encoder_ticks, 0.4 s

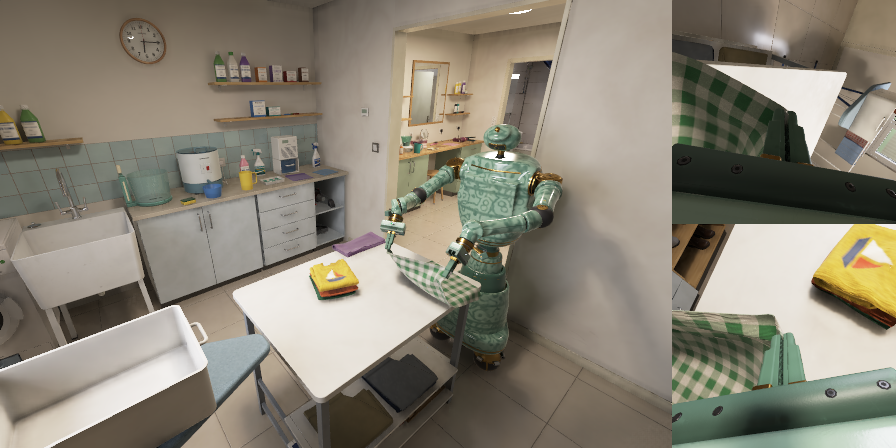R joints 72 9 -42 48 61 -67 -164, 759 -118 974, 63 29 -72, 42 -91 1, 2. L joints 87 22 -87 56 67 -57 -28, 760 187 975, 70 -1 -71, 71 0 70, 2. Torso joints 329. Base. Camera 1722 728 1637, -57 -72 -40, -78 62 -2
2865,2152,1571,2598,2744,1286,181,2,3040,2294,1057,2687,2812,1396,1735,2,329,0,0,2048

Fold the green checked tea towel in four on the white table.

2873,2153,1573,2596,2749,1279,179,0,3039,2292,1057,2687,2809,1397,1737,2,329,0,0,2048
